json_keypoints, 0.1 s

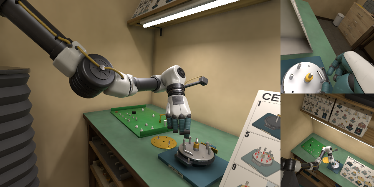R 331 -604 94, 0 -17 -99, -96 -28 4, 8, tips 18 31 106, 18 63 108, 6 43 74, -10 40 66, -21 40 59. Base. Camera -167 -672 323, 89 42 -19, 44 -90 4
{"arm": {"points": [330.7, -583.6, 211.8, 344.5, -599.8, 92.9, 318.0, -607.5, 94.1], "thumb": [18.0, 30.8, 106.4], "index": [17.6, 63.4, 108.1], "middle": [6.0, 43.4, 73.7], "ring": [-9.8, 40.0, 65.7], "little": [-21.5, 39.6, 59.5]}, "base": [0.0, 0.0, 0.000]}

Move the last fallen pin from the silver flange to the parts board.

{"arm": {"points": [307.2, -602.0, 206.6, 321.4, -620.6, 88.1, 294.1, -625.0, 88.7], "thumb": [18.0, 30.2, 106.7], "index": [17.6, 62.8, 108.0], "middle": [5.8, 43.9, 73.4], "ring": [-9.9, 40.7, 64.9], "little": [-21.1, 39.6, 58.7]}, "base": [0.2, 0.0, 0.000]}
